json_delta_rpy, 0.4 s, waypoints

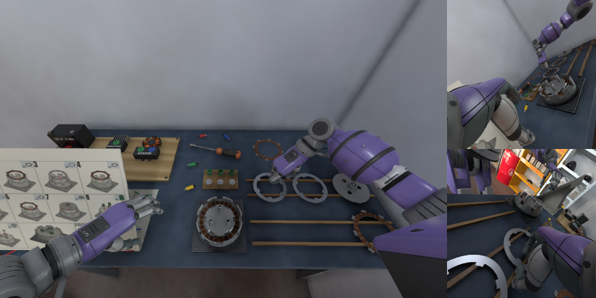R 391 -306 17, 0 -4 -100, -9 99 -4, 15, tips 17 26 107, 18 68 107, 6 43 74, -10 40 66. L 310 128 116, 25 -30 -92, -58 71 -39, 70, tips 15 -4 125, 21 -89 125, 4 -89 125, -12 -90 122. Base. Camera 132 -20 539, 65 -17 -74, -25 -97 0

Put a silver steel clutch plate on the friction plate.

{"right": {"position": {"x": -0.1, "y": -0.2, "z": -15.3}, "thumb": {"thumb_x": 0.4, "thumb_y": 0.2, "thumb_z": -0.1}, "index": {"index_x": 0.0, "index_y": 0.0, "index_z": -0.1}, "middle": {"middle_x": 0.0, "middle_y": 0.4, "middle_z": -0.4}, "ring": {"ring_x": 0.0, "ring_y": 0.0, "ring_z": 0.1}}, "left": {"position": {"x": 0.0, "y": 0.0, "z": -0.1}, "thumb": {"thumb_x": 0.2, "thumb_y": -0.5, "thumb_z": 0.2}, "index": {"index_x": 0.0, "index_y": -0.5, "index_z": -0.2}, "middle": {"middle_x": 0.0, "middle_y": -0.9, "middle_z": 0.0}, "ring": {"ring_x": -0.1, "ring_y": -0.3, "ring_z": 0.0}}, "base": {"forward": -0.1, "left": 0.0, "turn_left": 0.0}}
